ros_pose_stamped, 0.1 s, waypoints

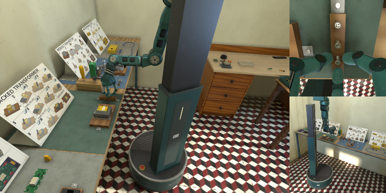R 206 339 856, 0 1 -100, 51 -86 -1, 20, tips 0 -18 152, 16 9 152, -16 9 152. Base. Camera -741 539 1573, 71 -36 -61, -42 -91 4
pose: {position: {x: 0.2059, y: 0.3390, z: 0.8564}, orientation: {x: -0.965, y: -0.263, z: 0.000, w: 0.003}}
gripper: {position: 0.0196}
thumb: {thumb_x: 0.0000, thumb_y: -0.0181, thumb_z: 0.1523}
index: {index_x: 0.0156, index_y: 0.0090, index_z: 0.1523}
middle: {middle_x: -0.0157, middle_y: 0.0091, middle_z: 0.1523}
base: {forward: 0.0000, left: 0.0000, turn_left: 0.000}

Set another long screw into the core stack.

pose: {position: {x: 0.2075, y: 0.3390, z: 0.8490}, orientation: {x: -0.965, y: -0.263, z: -0.003, w: 0.001}}
thumb: {thumb_x: 0.0000, thumb_y: -0.0176, thumb_z: 0.1524}
index: {index_x: 0.0151, index_y: 0.0084, index_z: 0.1522}
middle: {middle_x: -0.0153, middle_y: 0.0090, middle_z: 0.1521}
base: {forward: -0.0008, left: 0.0000, turn_left: 0.000}
